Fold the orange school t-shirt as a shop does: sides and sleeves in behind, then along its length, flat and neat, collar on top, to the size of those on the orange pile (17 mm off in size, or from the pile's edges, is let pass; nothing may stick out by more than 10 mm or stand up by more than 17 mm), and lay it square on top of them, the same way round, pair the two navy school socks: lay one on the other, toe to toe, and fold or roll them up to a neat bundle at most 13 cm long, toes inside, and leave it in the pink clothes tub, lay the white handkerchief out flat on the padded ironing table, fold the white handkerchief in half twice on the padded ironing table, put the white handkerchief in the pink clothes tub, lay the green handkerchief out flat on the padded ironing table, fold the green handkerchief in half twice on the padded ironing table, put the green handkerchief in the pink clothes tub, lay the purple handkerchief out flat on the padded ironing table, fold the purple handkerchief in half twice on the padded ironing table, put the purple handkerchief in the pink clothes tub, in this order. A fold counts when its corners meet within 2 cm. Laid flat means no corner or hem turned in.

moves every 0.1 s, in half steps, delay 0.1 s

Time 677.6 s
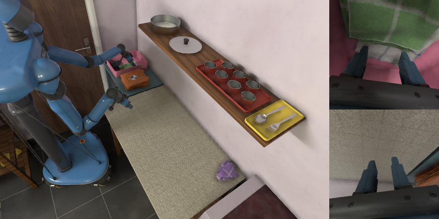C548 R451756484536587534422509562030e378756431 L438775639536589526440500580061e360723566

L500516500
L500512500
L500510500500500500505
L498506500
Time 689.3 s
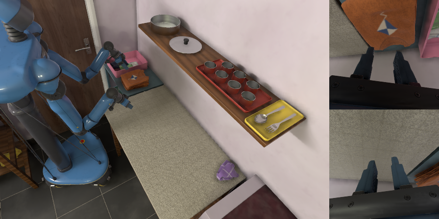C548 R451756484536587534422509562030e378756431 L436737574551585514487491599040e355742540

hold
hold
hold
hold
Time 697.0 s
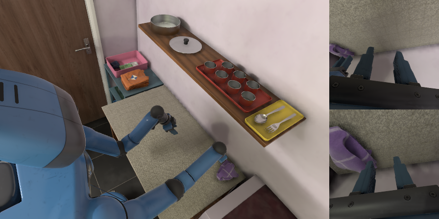C548 R600765391529592526439496579037e522718324 L530737422552585513490491599040e449743388

R520536509505472487500
R513522505504484493500
hold
hold
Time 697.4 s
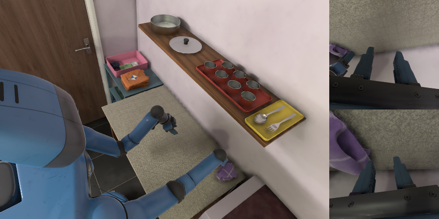C548 R604773393531588535425500566037e524718323 L530737422551585513490491599040e449743388

hold
hold
hold
R500514500
R500526498
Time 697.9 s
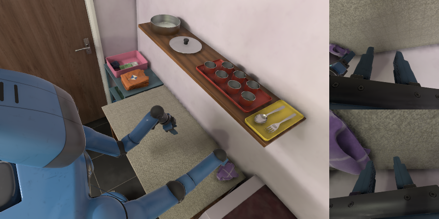C548 R604774393531588535425500566037e524718323 L530737422552585513490491599040e449743388

R500528498
R500526498
R503520495
R506514491
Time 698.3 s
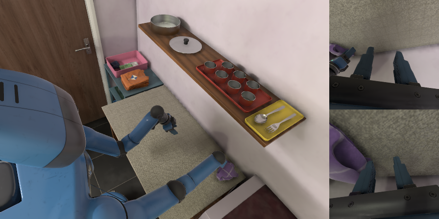C548 R605779393531588535425500566037e524717323 L530737422552585513490491599040e449743388

R506508493
R501506496
hold
R498504500
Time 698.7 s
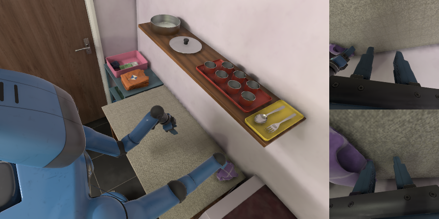C548 R606781392531588535425500566037e525716322 L530737422552585513490491599040e449743388

R493504504
R485504509
R481504512
R479504511500500502500
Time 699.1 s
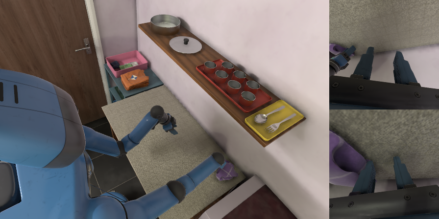C548 R603781393532588535425500566038e523718323 L530737422552585513490491599040e449743388

R478504513
R480504514
R481504512500500502500
R479504511
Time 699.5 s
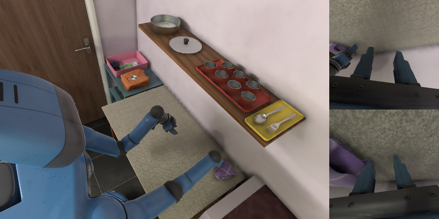C548 R600781395531588535425500566038e521720323 L530737422552585513490491599040e449743388

R478504513
R481500512499498504500
R488488507
R495474503
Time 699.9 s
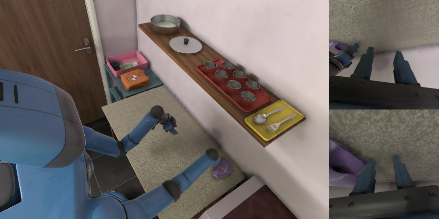C548 R596781397530589534425500566037e519721324 L530737422552585513490491599040e449743388

R500466498500500500500
R501466496
R500478498
hold
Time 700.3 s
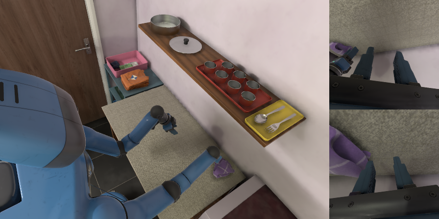C548 R596774397530589534425500566037e519722324 L530737422552585513490491599040e449743388

hold
hold
R523476491500510500507
R544454482500520500515
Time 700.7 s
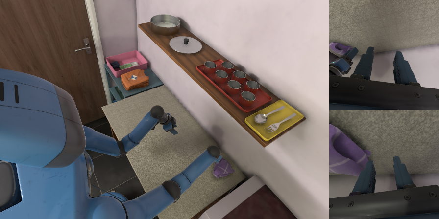C548 R597774397530589534425500567037e519721324 L530737422552585513490491599040e449743388

R551448480500522500500
R551450480500522500523
R551448480500524500500
R546452481500522500500
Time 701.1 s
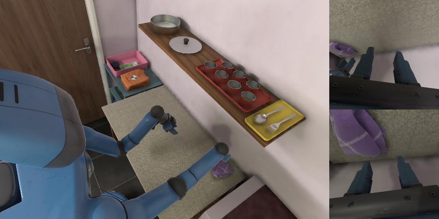C548 R608762393535589528438500579057e525714325 L530737422552585513490491599040e449743388

R528472488500512500500
R509490496
hold
hold
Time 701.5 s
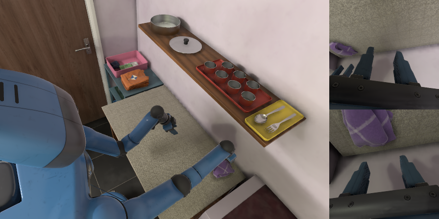C548 R613757391537589526444499583060e529708326 L530737422552585513490491599040e449743388

R515498483501510496492
R532498463502520492484
R538500454504522491500
R538500456504522491476
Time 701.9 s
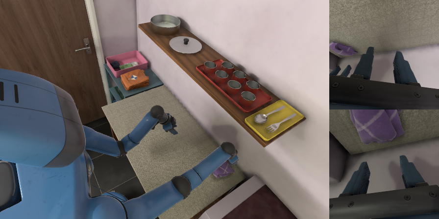C548 R618757385543587523453500588058e529709325 L530737422552585513490491599040e449743388

R537498458504522491500
R535496459504522493500
R521498474
R506500493500504498500
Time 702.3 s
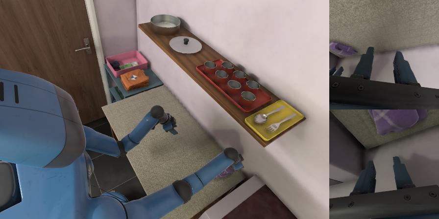C548 R626757376551584518468500595036e530712321 L530737422552585513490491599040e449743388

R498500500
hold
hold
R500500500 L500500500
R500510500e500510500 L500510500e500510500
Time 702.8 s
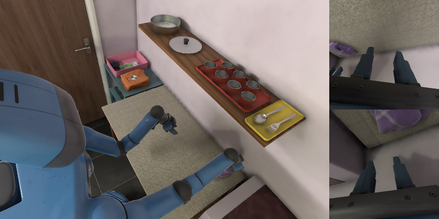C548 R626757376552584518468500595036e530712321 L530737422552585513490491599040e449743388

R500526500e500526500 L500526500e500526500
R500540500e500538500 L500540500e498538500
R500544500e500540500 L500544500e498542500
R500542500e500540500 L500542500e498542500
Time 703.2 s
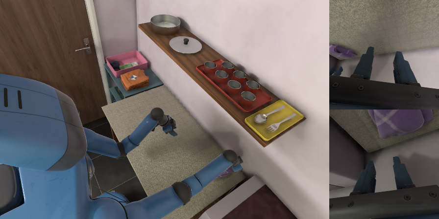C548 R626762376552584518468500595036e530717321 L530742422551585513490491599040e449748388

R500530500e500540500 L498530500e504538501
R500512500e500524500 L498514500e504522501
hold
hold
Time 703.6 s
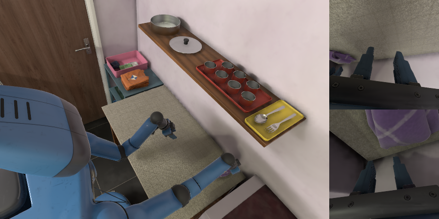C548 R626769376552584518468500595036e530725321 L530749422551585513490491599040e449755388

hold
hold
R503518503
R507536506
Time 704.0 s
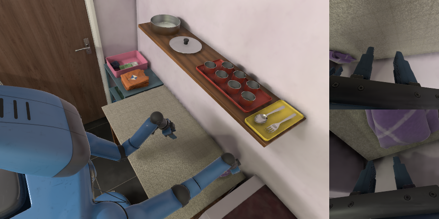C548 R626769376552584518468500595036e530724321 L530749422552585513490491599040e449755388

R509538506
R509534506498500500500
R503528505
R500518502
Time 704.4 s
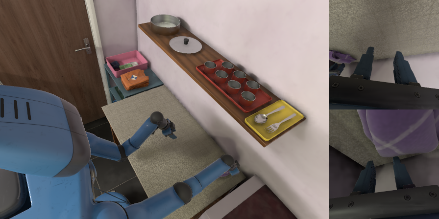C548 R628777378552584517468500595036e532719322 L530749422551585513490491599040e449755388

R498516500
R500514500502500500497
R500510502
R498508501500500500492
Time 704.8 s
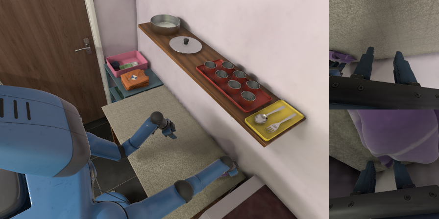C548 R628781378552584517468500595036e533717323 L530749422552585513490491599040e449755388

R497508503
R497508503498500501496
R497508503
R497508503498500501495
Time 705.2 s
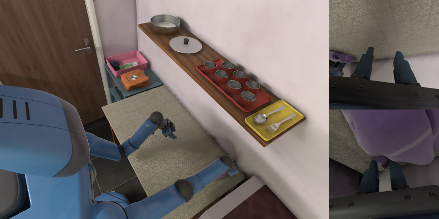C548 R628781379552584517468500595024e534714324 L530749422552585513490491599040e449755388

R497508503
R495508503500500500496
R495508505
R495508503500500502496
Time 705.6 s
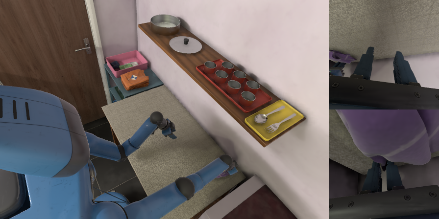C548 R628781380552584517468500595014e534714325 L530749422552585513490491599040e449755388

R495508503
R495508503498500501497
R495508505
R497508503500500502495
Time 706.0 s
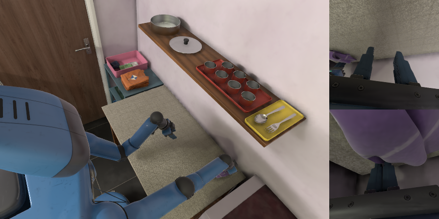C548 R627781381552584517468500595004e534711326 L530749422552585513490491599040e449755388

R495508503
R495508503
hold
hold
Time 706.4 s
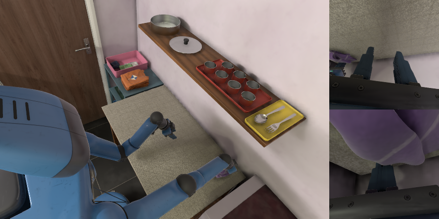C548 R627781382552584517468500595002e535707327 L530749422552585513490491599040e449755388

hold
R496508501
R496504501e494516499
R494492500e482552489
R492476500
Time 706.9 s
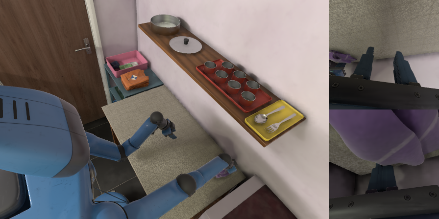C548 R627781382552584517468500595002e535708327 L530749422552585513490491599040e449755388

R492464500
R490456498
R482452498 L496498499500502500500
R468450502502498499500 L489498503500506498500
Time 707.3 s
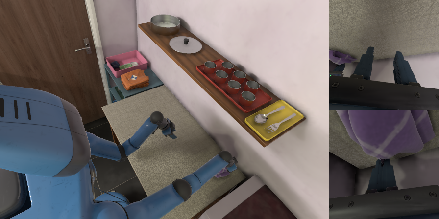C548 R625774382551584517468500595002e531719324 L530749422551585513490491599040e449755388

R460450504504498499500 L482498506501508496500
R456450503 L480498507501510496500
R455450505504500501500 L480496505500510498500
R455452505504498501500 L480496507500510498500
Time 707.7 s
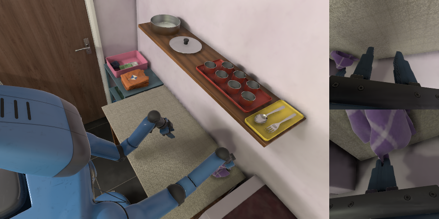C548 R617762382552583520467498594002e525729323 L527749423554584510495491599040e446756389

R456452503504498501500 L482498506501510496500
R455450505504498501500 L482498506501510496500
R453452505504500501500 L482498508501508496500
R449462506506500501500 L480496507500508498500
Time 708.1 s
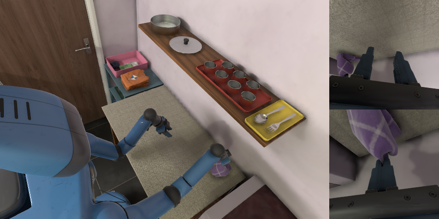C548 R607751383551583523466495594002e520734322 L523748424557582507503490599040e443758390

R445470507506498501500 L480496507499508498500
R443474504504498499500 L481498510499508496500
R445474507504498499500 L481498510501508496500
R443474506504500499500 L482496508501508496500
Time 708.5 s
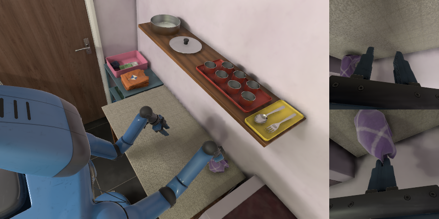C548 R595744384551582527465491593002e515739322 L519748426559581503509490599040e440759392

R443472506506500500500 L480498507499508496500
R443474506506498500500 L479498509499508498500
R445474507504498499500 L482496508500508498500
R445474507504498499500 L482496508501508496500
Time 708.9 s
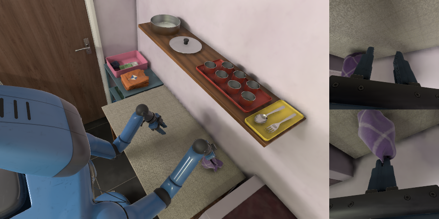C548 R582738385551580531464487592002e510742323 L514747428561579499515490598040e437759393

R445474505504498499500 L481498510501508496500
R445482505504500499500 L481498510499508496500
R447488507502500499500 L482496508499508496500
R449488506503500497500 L482496506500510498500
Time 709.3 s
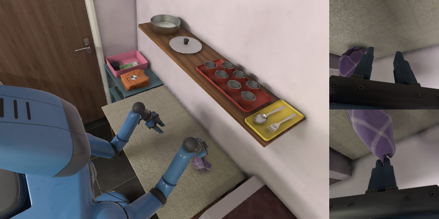C548 R568733387552578535463484592002e503746324 L509747430564577495521489597040e433760395

R451488506503500497500 L482498508500510498500
R449490506503500497500 L482498508499508498500
R449488506501500496500 L480496507499508498500
R449488508501500496500 L482496508499510496500
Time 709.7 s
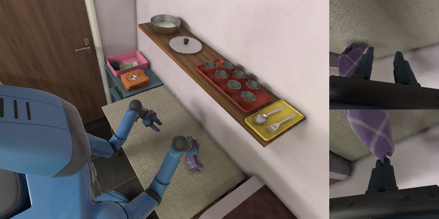C548 R558730388554576536463483591002e498748325 L506746432565576491527489596040e432760396

R457492506 L484498506499508496500
R479496503502500499500
R496498501 L498498500
hold
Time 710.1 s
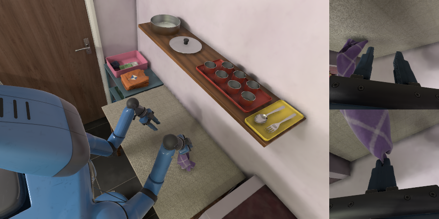C548 R549728389556574537462483591002e493749326 L502746433566574487532489594040e430760397

hold
L500500500
hold
hold
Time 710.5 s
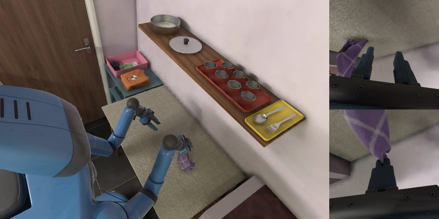C548 R549728389556574537462483591002e493749326 L503746433566574487532489594040e430760397

hold
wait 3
R500498500 L500500500
R500494500
R500488500e500488500 Le496492493
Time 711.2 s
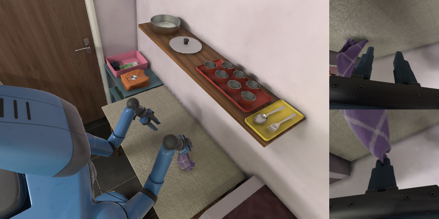C548 R549728389556574537462483591002e493749326 L503746433566574487532489594040e430760397

R498484500e499482498 Le492486490
R499480498e499480498 Le491486487
R499478498e500478500 L498502500e489484487
R500472500e500472500 Le489482485
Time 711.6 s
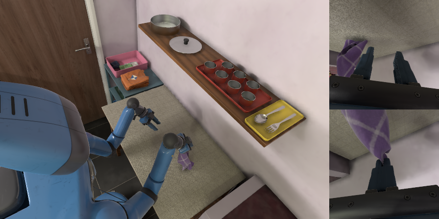C548 R549725389556574537462483591002e493746326 L503746433566574487532489594040e429758396

R500470500e500468500 Le487478484
R500468500e500466500 Le488474483
R500464500e500464500 Le486472482
R500460500e500460500 Le486470482
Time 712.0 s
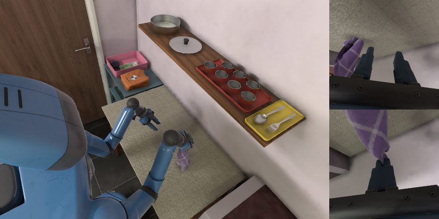C548 R549717389556574537462483591002e493737326 L503746433566574487532489594040e425751391

R500458500e500460500 Le486468480
R498458500e500458500 Le486468482
R498458500e501458502 Le488468483
R500456500e501458502 Le487468484
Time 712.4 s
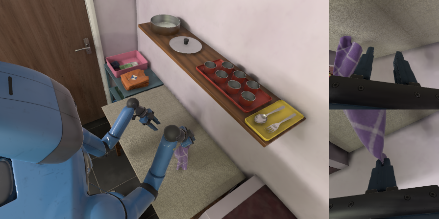C548 R549709389556574537462483591002e493730326 L503746433566574487532489594040e423746388

R500456498e501458502 Le487466484
R500456498e501458502 Le489466485
R500458500e501458502 Le489466487
R500458500e501458502 Le489464487
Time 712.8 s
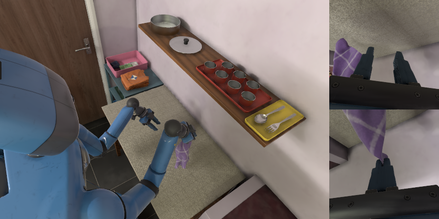C548 R549699389556574537462483591002e494721327 L503746433566574487532489594040e420738385

R498460500e500460500 Le491464487
R498462500e498462500 Le491464487
R500466500e499462498 Le492464490
R500468500e499464496 Le492464490
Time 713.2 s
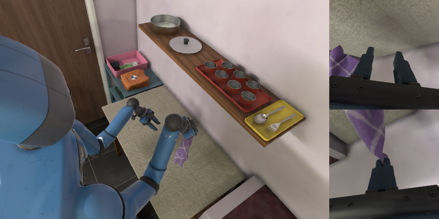C548 R549690389556574537462483591002e494712327 L503746433566574487532489594040e418730382

R500472498e497468495 Le494464490
R500474500e499472498 L500498500e496472493
R500478500e500478500 Le497480495
R500482500e500482502 Le497484497
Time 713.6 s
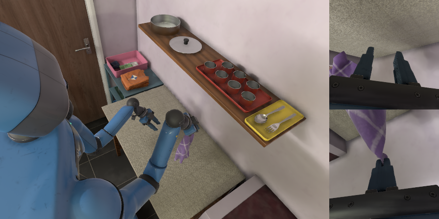C548 R549684389556574537462483591002e493704326 L503746433566574487532489594040e417723380

R500486500e500486500
R500490500
hold
hold
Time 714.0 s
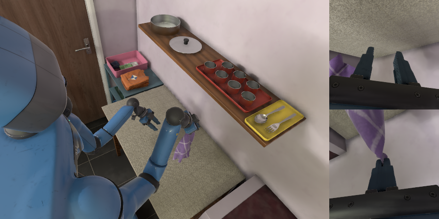C548 R549681389556574537462483591002e493702326 L503746433566574487532489594040e416720379

hold
hold
hold
hold
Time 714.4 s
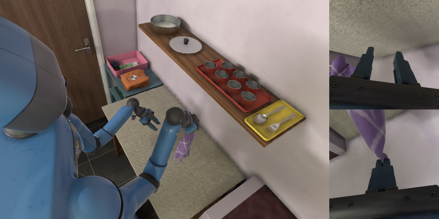C548 R550681389556574537462483591002e493702326 L503746433566574487532489594040e416720379

hold
L506478485494504490500
L511458472486508480503
L514454469482508475500
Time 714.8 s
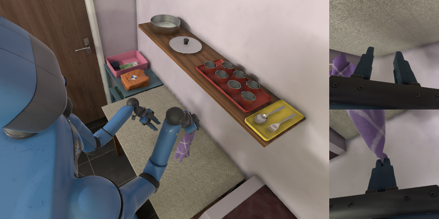C548 R550681389556574537462483591002e493702326 L503744432568572485533489594040e416720379

L514454469482508475500
L512454468482508475500
L512454468482508475505
L514454470482508475500
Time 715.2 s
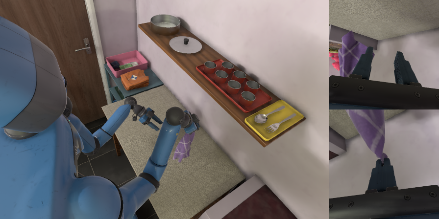C548 R549681389556574537462483591002e493702326 L506734425579555471537495593043e415721379

L511456472483508477500
L506474483489504485500
L501492494
hold
